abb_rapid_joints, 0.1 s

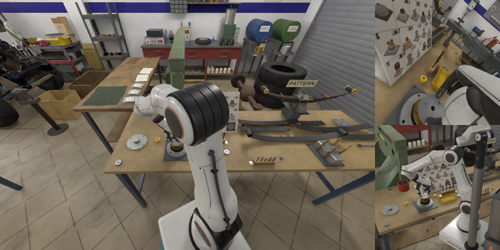R joints -11 15 108 -60 97 106, 515 -38 118, 1 0 -100, -39 -92 0, 34, tips 22 29 177, 21 105 178, 9 64 89, -14 60 79, -31 59 73. Torso joints 508. Base. Camera 17 122 720, 66 -31 -69, -42 -91 0
MoveAbsJ [-10.7,14.9,108.2,-59.9,96.9,105.9], vmax, fine, tool0;
g_MoveTo 34.0;
Set_thumb [21.5,29.1,176.9];
Set_index [20.6,104.6,177.9];
Set_middle [9.2,64.2,88.7];
Set_ring [-14.5,60.3,79.4];
Set_little [-31.4,59.3,72.6];
Set_torso [508.3];
Set_base [0.0,0.0,0.0];

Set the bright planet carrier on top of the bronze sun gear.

MoveAbsJ [-10.7,15.2,108.5,-59.6,96.2,106.6], vmax, fine, tool0;
g_MoveTo 18.9;
Set_thumb [22.9,58.8,169.1];
Set_index [24.4,76.7,171.1];
Set_middle [9.2,64.2,88.6];
Set_ring [-14.8,60.7,79.0];
Set_little [-30.5,59.3,73.2];
